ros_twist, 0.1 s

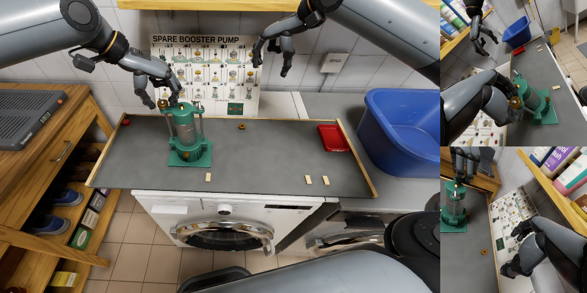R 582 -255 276, 0 -1 -100, 81 58 -1, 67, tips 16 5 124, 27 88 125, 6 89 125, -13 41 67. L 539 50 238, -1 1 -100, -13 99 1, 33, tips 17 -21 123, 26 -71 124, 6 -71 125, -13 -40 67. Base. Head -12 52. Camera 124 -15 546, 61 -13 -78, -21 -98 0

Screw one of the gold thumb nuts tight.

right_twist: {linear: {x: 0.000, y: 0.000, z: 0.000}, angular: {x: 0.00, y: 0.00, z: 0.00}}
right_gripper: {position: 0.068}
right_thumb: {thumb_x: 0.000, thumb_y: 0.000, thumb_z: 0.000}
right_index: {index_x: 0.000, index_y: 0.000, index_z: 0.000}
right_middle: {middle_x: 0.000, middle_y: 0.000, middle_z: 0.000}
right_ring: {ring_x: 0.000, ring_y: 0.000, ring_z: 0.000}
left_twist: {linear: {x: 0.005, y: 0.000, z: 0.001}, angular: {x: -0.04, y: 0.02, z: 0.08}}
left_gripper: {position: 0.034}
left_thumb: {thumb_x: 0.000, thumb_y: 0.000, thumb_z: 0.000}
left_index: {index_x: 0.000, index_y: 0.000, index_z: 0.000}
left_middle: {middle_x: 0.000, middle_y: 0.000, middle_z: 0.000}
left_ring: {ring_x: 0.000, ring_y: 0.000, ring_z: 0.000}
cmd_vel: {linear: {x: 0.000, y: 0.000}, angular: {z: 0.00}}
head: {pan: 0.00, tilt: 0.00}
